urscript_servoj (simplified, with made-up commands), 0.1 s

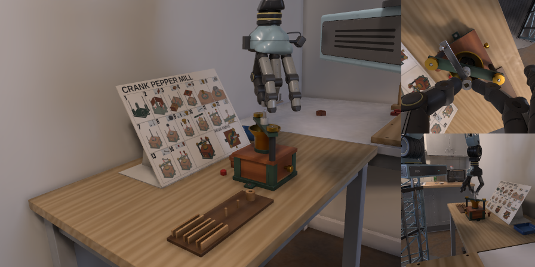R joints -9 32 33 138 -49 19 -106, 391 279 1042, -1 5 -100, -98 -19 0, 14, tips 0 -22 175, 30 97 176, 0 15 177, -30 95 176. Torso joints 694. Base. Camera -480 499 1212, 96 -5 -28, -7 -100 -6
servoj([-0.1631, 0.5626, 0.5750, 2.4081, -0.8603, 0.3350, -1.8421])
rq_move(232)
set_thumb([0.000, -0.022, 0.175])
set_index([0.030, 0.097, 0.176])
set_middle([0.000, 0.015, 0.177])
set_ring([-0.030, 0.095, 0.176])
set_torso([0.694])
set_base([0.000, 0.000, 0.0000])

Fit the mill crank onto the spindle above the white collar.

servoj([-0.2265, 0.5670, 0.5367, 2.3930, -0.8764, 0.3646, -1.7916])
rq_move(255)
set_thumb([0.000, -0.009, 0.171])
set_middle([0.000, -0.004, 0.169])
set_ring([-0.030, 0.096, 0.175])
set_base([0.000, 0.000, -0.0003])
